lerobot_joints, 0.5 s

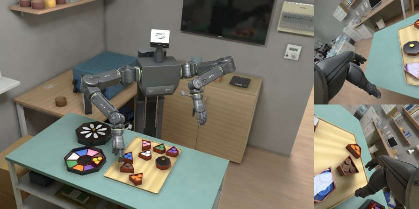R joints 104 64 -122 98 56 -44 49, 579 -365 88, 4 -14 -99, 100 3 3, 65, tips 12 0 105, 20 78 105, 5 78 105, -9 34 56, -18 33 50. L joints 121 35 -114 112 74 -67 82, 530 91 236, 0 0 -100, -100 0 0, 81, tips 13 10 103, 18 -89 104, 3 -90 105, -11 -90 102, -24 -88 86. Torso joints 701. Base. Camera 1892 -610 1143, -83 28 -48, 29 96 6
{"right_j1.pos": 103.6, "right_j2.pos": 64.0, "right_j3.pos": -122.0, "right_j4.pos": 98.4, "right_j5.pos": 56.1, "right_j6.pos": -43.8, "right_j7.pos": 49.5, "right_grip.pos": 81, "right_thumb_x.pos": 12.4, "right_thumb_y.pos": 0.1, "right_thumb_z.pos": 104.6, "right_index_x.pos": 19.7, "right_index_y.pos": 78.1, "right_index_z.pos": 105.4, "right_middle_x.pos": 4.8, "right_middle_y.pos": 78.1, "right_middle_z.pos": 105.3, "right_ring_x.pos": -8.5, "right_ring_y.pos": 33.5, "right_ring_z.pos": 55.6, "right_little_x.pos": -18.1, "right_little_y.pos": 33.0, "right_little_z.pos": 49.9, "left_j1.pos": 121.2, "left_j2.pos": 34.8, "left_j3.pos": -113.6, "left_j4.pos": 112.3, "left_j5.pos": 74.2, "left_j6.pos": -67.3, "left_j7.pos": 81.8, "left_grip.pos": 100, "left_thumb_x.pos": 12.6, "left_thumb_y.pos": 10.3, "left_thumb_z.pos": 103.3, "left_index_x.pos": 17.7, "left_index_y.pos": -89.1, "left_index_z.pos": 104.2, "left_middle_x.pos": 3.4, "left_middle_y.pos": -89.6, "left_middle_z.pos": 105.2, "left_ring_x.pos": -10.5, "left_ring_y.pos": -90.1, "left_ring_z.pos": 102.1, "left_little_x.pos": -23.7, "left_little_y.pos": -87.9, "left_little_z.pos": 85.7, "t1.pos": 701.1, "forward.pos": 0.0, "left.pos": 0.0, "turn_left.pos": 0.0}

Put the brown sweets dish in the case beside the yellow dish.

{"right_j1.pos": 97.7, "right_j2.pos": 50.3, "right_j3.pos": -118.5, "right_j4.pos": 94.6, "right_j5.pos": 47.6, "right_j6.pos": -62.4, "right_j7.pos": 77.5, "right_grip.pos": 81, "right_thumb_x.pos": 12.4, "right_thumb_y.pos": 0.2, "right_thumb_z.pos": 104.6, "right_index_x.pos": 19.7, "right_index_y.pos": 78.2, "right_index_z.pos": 105.4, "right_middle_x.pos": 4.8, "right_middle_y.pos": 78.3, "right_middle_z.pos": 105.3, "right_ring_x.pos": -8.6, "right_ring_y.pos": 33.4, "right_ring_z.pos": 55.5, "right_little_x.pos": -17.9, "right_little_y.pos": 33.1, "right_little_z.pos": 50.0, "left_j1.pos": 121.2, "left_j2.pos": 34.8, "left_j3.pos": -113.6, "left_j4.pos": 112.4, "left_j5.pos": 74.2, "left_j6.pos": -67.3, "left_j7.pos": 81.8, "left_grip.pos": 100, "left_thumb_x.pos": 12.6, "left_thumb_y.pos": 10.3, "left_thumb_z.pos": 103.3, "left_index_x.pos": 17.7, "left_index_y.pos": -89.1, "left_index_z.pos": 104.2, "left_middle_x.pos": 3.4, "left_middle_y.pos": -89.6, "left_middle_z.pos": 105.2, "left_ring_x.pos": -10.5, "left_ring_y.pos": -90.1, "left_ring_z.pos": 102.1, "left_little_x.pos": -23.7, "left_little_y.pos": -87.9, "left_little_z.pos": 85.7, "t1.pos": 701.1, "forward.pos": 0.0, "left.pos": 0.0, "turn_left.pos": 0.0}
